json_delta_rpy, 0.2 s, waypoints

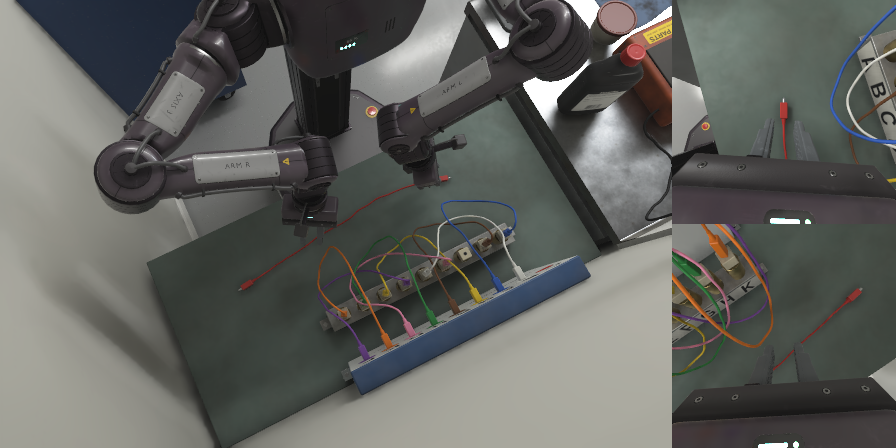R 386 -248 109, 37 -20 -91, -49 -87 -1, 26. L 364 81 65, 16 39 -91, 93 -37 0, 26. Base. Camera 587 -283 1143, -19 9 -98, 44 90 0

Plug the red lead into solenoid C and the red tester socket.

{"right": {"position": {"x": 1.7, "y": -31.7, "z": 0.0}, "rotation": {"roll": -0.1, "pitch": -0.4, "yaw": -9.0}}, "left": {"position": {"x": 0.0, "y": -0.3, "z": 0.3}}, "base": {"forward": -0.2, "left": -0.1, "turn_left": 0.0}}
